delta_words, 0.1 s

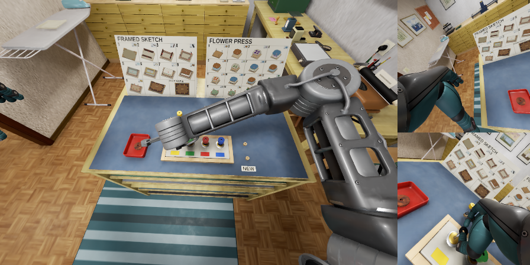R -100 489 285, 0 100 0, -16 0 99, 7, tips 18 31 107, 18 61 108, 7 44 64, -10 42 58. L -412 218 185, 0 100 0, 41 0 -91, 96, tips 15 12 123, 21 -106 124, 4 -106 125, -13 -107 122. Base. Head -24 58. Camera 1431, 0 85 53, 100 0 0

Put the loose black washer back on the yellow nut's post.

R left 2 down 3 near 4 tipaway 0 close 7t500502498i501495498m500500500r500499500 L right 0 B500500500
